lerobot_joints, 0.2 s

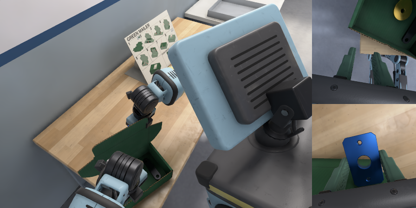R joints 117 4 -87 87 79 -91 82, 508 56 151, 21 1 -98, 0 -100 -1, 54. L joints 138 68 -99 141 101 -90 72, 337 266 180, 6 0 -100, -1 -100 0, 30. Torso joints 412. Base. Camera 143 360 834, 44 -49 -75, -75 -66 0
{"right_j1.pos": 117.5, "right_j2.pos": 4.3, "right_j3.pos": -86.7, "right_j4.pos": 87.0, "right_j5.pos": 79.3, "right_j6.pos": -91.2, "right_j7.pos": 82.1, "right_grip.pos": 49, "left_j1.pos": 138.1, "left_j2.pos": 68.2, "left_j3.pos": -99.3, "left_j4.pos": 141.2, "left_j5.pos": 100.5, "left_j6.pos": -89.8, "left_j7.pos": 71.7, "left_grip.pos": 28, "t1.pos": 412.4, "forward.pos": 0.0, "left.pos": 0.0, "turn_left.pos": 0.0}

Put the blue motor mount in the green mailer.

{"right_j1.pos": 117.6, "right_j2.pos": 4.2, "right_j3.pos": -86.7, "right_j4.pos": 86.9, "right_j5.pos": 79.4, "right_j6.pos": -91.4, "right_j7.pos": 82.1, "right_grip.pos": 40, "left_j1.pos": 138.1, "left_j2.pos": 68.3, "left_j3.pos": -99.3, "left_j4.pos": 141.2, "left_j5.pos": 100.6, "left_j6.pos": -89.8, "left_j7.pos": 71.8, "left_grip.pos": 28, "t1.pos": 412.4, "forward.pos": -3.5, "left.pos": 6.6, "turn_left.pos": 0.0}
